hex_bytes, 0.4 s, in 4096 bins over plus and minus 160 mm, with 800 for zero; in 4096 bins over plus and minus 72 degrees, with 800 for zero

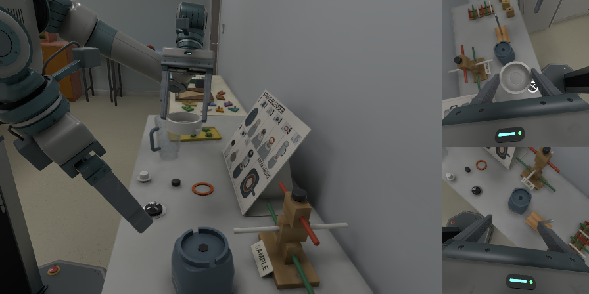R -141 267 372, 34 88 32, 67 0 -74, 128. L -77 230 678, -1 85 -53, -100 -1 -1, 89. Base. Camera 550, 3 42 91, 100 -6 0

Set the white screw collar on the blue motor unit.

7FD8027FF800800800000A5B666CD67607FE8EE626800800800
